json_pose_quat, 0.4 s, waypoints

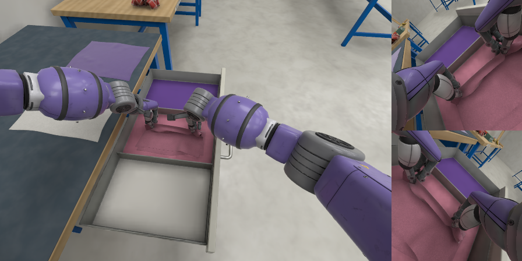R 568 62 727, -13 -3 -99, 97 22 -13, 0, tips 14 40 125, 22 50 126, 4 50 125, -13 47 122. L 574 218 728, -13 3 -99, -96 24 13, 0, tips 15 -40 125, 22 -51 126, 5 -50 125, -13 -47 122. Base. Head 6 54. Camera 167 7 1278, 58 6 -81, 10 -99 0
{"right": {"position": [0.568, 0.062, 0.727], "rotation": [0.041, -0.621, -0.781, 0.051], "gripper": 0.000, "thumb": [0.014, 0.040, 0.125], "index": [0.022, 0.050, 0.126], "middle": [0.004, 0.050, 0.125], "ring": [-0.013, 0.047, 0.122]}, "left": {"position": [0.574, 0.218, 0.728], "rotation": [0.040, 0.614, -0.786, -0.051], "gripper": 0.000, "thumb": [0.015, -0.040, 0.125], "index": [0.022, -0.051, 0.126], "middle": [0.005, -0.050, 0.125], "ring": [-0.013, -0.047, 0.122]}, "base": [0.000, 0.000, 0.000], "head": [0.101, 0.949]}

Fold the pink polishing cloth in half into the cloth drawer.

{"right": {"position": [0.572, 0.060, 0.725], "thumb": [0.018, 0.071, 0.111], "index": [0.019, 0.031, 0.116], "middle": [0.005, 0.042, 0.121]}, "left": {"position": [0.578, 0.218, 0.724], "rotation": [0.040, 0.615, -0.786, -0.053], "thumb": [0.018, -0.070, 0.110], "index": [0.019, -0.032, 0.117], "middle": [0.005, -0.041, 0.121]}}
